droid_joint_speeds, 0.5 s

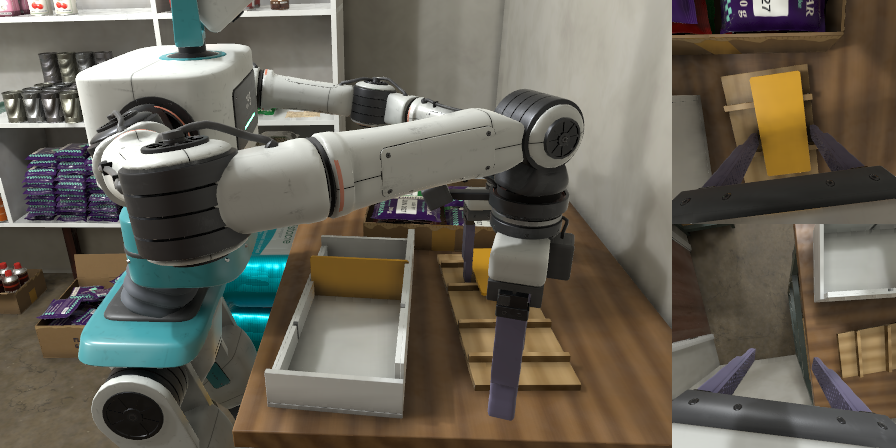R joints 112 66 -107 89 -81 94 -138, 470 -420 168, 0 0 -100, 34 94 0, 104. L joints 81 4 -86 50 81 -87 -44, 577 37 29, 0 0 -100, 100 -1 0, 95. Torso joints 351. Base. Camera 307 -918 560, -2 91 -40, 100 1 -3

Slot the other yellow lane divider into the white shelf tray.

[-0.01, 0.00, 0.04, 0.07, 0.05, -0.03, 0.08, 0.22, 0.05, 0.02, 0.03, 0.04, 0.02, -0.06, 0.02, 0.44, 0.000, 0.000, 0.000, 0.000]
